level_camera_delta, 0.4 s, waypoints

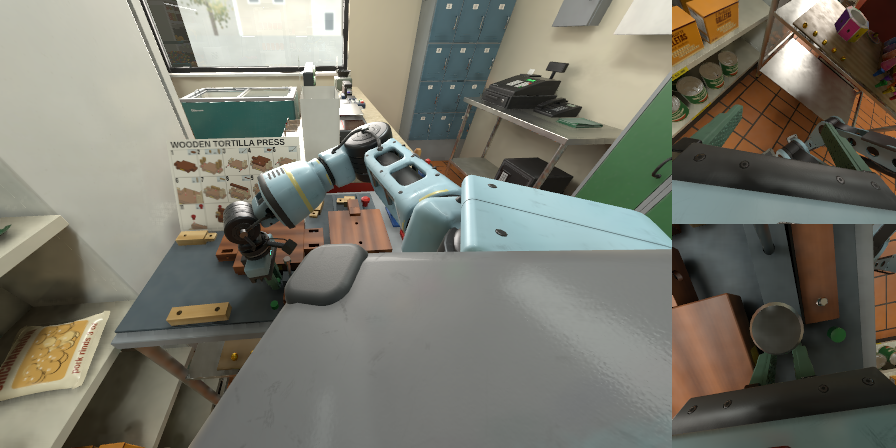R -161 504 364, 18 98 1, 8 0 -100, 22. L -162 630 -242, -20 67 71, 88 -20 43, 110. Base. Head -66 40. Camera 1346, 0 64 77, 100 0 0

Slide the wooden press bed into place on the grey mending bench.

R500498500500500500478 L500500500 B500500500
